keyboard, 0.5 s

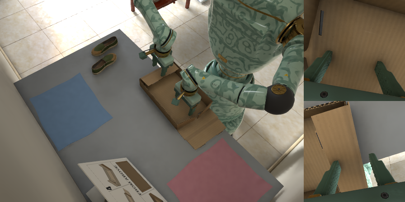R 48 851 695, -5 99 9, -57 -10 81, 54. L 158 911 538, 0 100 0, -59 0 81, 80. Base. Camera 926, 2 85 52, 100 -2 0

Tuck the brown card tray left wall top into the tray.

R> a1 f16 w2 k4 l3
